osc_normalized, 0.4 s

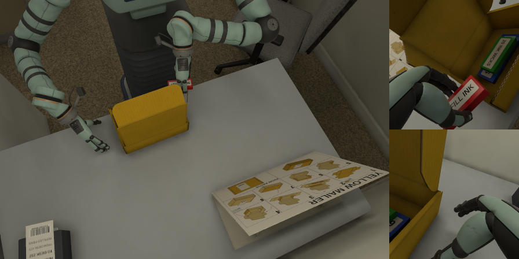R 439 -303 865, 0 50 -87, 100 -1 0, 81, tips 13 -11 103, 18 89 104, 4 90 105. L 370 3 916, 0 1 -100, -97 24 0, 32, tips 14 -15 104, 18 -59 105, 3 -59 105. Base. Camera 844 -183 1760, -33 19 -93, 36 93 6

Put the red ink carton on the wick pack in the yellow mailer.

[0.000, 0.000, 0.000, 0.000, 0.000, 0.000, -1.00, 0.000, 0.000, 0.000, 0.000, 0.000, 0.000, 0.000, 0.000, 0.000, 0.044, -0.544, 0.005, -0.009, -0.006, 0.188, 0.58, -0.011, 0.000, 0.001, 0.000, 0.000, 0.000, 0.000, 0.000, 0.000, 0.000, 0.000, 0.000]
